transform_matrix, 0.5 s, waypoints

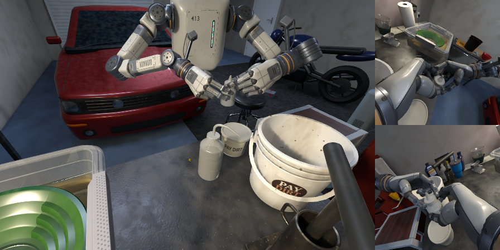R 417 27 269, 10 88 -47, 100 -8 5, 36, tips 16 21 124, 24 71 125, 6 72 125, -10 43 56, -22 42 51. L 421 38 299, -54 -66 -53, -79 61 4, 14, tips 15 -28 125, 15 -70 125, 6 -44 74, -10 -40 66, -21 -39 59. Camera 913 -167 497, -81 11 -58, 12 99 2
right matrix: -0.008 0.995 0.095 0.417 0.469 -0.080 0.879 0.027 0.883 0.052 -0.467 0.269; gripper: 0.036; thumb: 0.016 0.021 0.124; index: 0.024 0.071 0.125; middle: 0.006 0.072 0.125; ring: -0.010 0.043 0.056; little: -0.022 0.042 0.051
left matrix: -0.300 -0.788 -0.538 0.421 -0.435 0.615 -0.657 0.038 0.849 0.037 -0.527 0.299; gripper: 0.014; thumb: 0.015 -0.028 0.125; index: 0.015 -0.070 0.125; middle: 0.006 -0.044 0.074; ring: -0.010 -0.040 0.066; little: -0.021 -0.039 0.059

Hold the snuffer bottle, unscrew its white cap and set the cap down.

right matrix: -0.008 0.995 0.095 0.417 0.470 -0.080 0.879 0.027 0.883 0.052 -0.467 0.269; gripper: 0.021; thumb: 0.020 0.064 0.106; index: 0.021 0.049 0.118; middle: 0.005 0.051 0.116
left matrix: -0.204 -0.903 -0.379 0.420 -0.492 0.429 -0.758 0.039 0.847 0.032 -0.531 0.299; gripper: 0.000; thumb: 0.020 -0.070 0.103; index: 0.022 -0.027 0.103; middle: 0.006 -0.044 0.069; ring: -0.010 -0.040 0.061; little: -0.021 -0.040 0.054
